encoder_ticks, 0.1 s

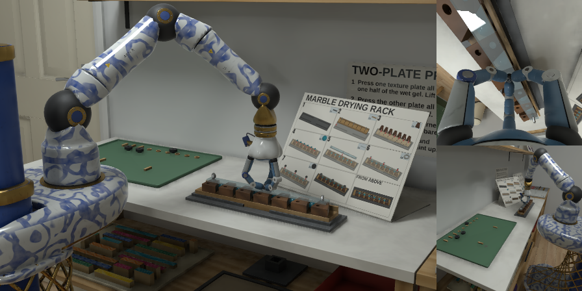R joints 19 48 -35 95 34 49 -14, 421 -348 56, -1 -1 -100, 58 -82 1, 9, tips 0 -13 133, 11 6 132, -11 6 132. Torso joints 532. Base. Camera -942 -1125 597, 80 54 -26, 56 -83 -1
2262,2590,1644,3127,2434,2601,1891,9,0,-13,133,11,6,132,-11,6,132,532,0,0,2048

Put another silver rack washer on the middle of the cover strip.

2263,2590,1644,3126,2435,2601,1891,9,0,-14,133,12,6,132,-12,6,132,532,0,0,2048
